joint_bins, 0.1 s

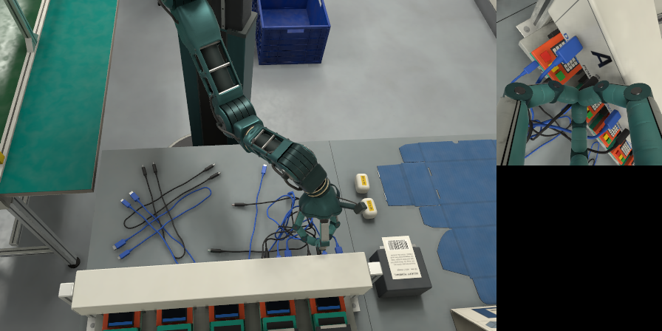R joints -53 42 80 24 -92 84, 448 502 173, 54 27 -80, 73 -62 29, 1, tips 0 -9 137, 6 3 135, -9 5 137. Torso joints 646. Base. Camera 838 427 1086, -50 -15 -85, -35 94 4

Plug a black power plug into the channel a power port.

128 130 124 128 130 127 0 128 128 128 128 128 128 128 128 128 128 128 128 128
